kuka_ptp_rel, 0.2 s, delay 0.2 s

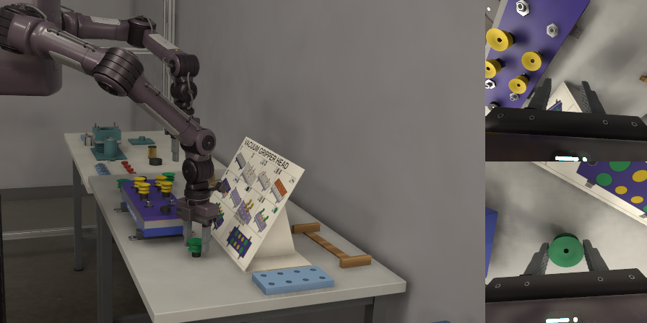R joints 74 33 -119 65 -50 2 84, 521 -269 33, 1 1 -100, 68 -74 0, 53. L joints 88 22 -107 86 -72 0 -73, 496 82 193, 0 0 -100, 74 68 0, 46. Torso joints 929. Base. Camera 400 -1828 640, 15 96 -23, 99 -14 4

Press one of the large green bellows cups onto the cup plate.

R: PTP_REL {A1 1.41, A2 1.22, A3 0.45, A4 2.20, A5 -1.28, A6 -0.44, A7 0.38}
R: GRIP(39.2)
L: PTP_REL {A1 -0.01, A2 0.02, A3 0.00, A4 0.07, A5 0.01, A6 -0.04, A7 0.05}
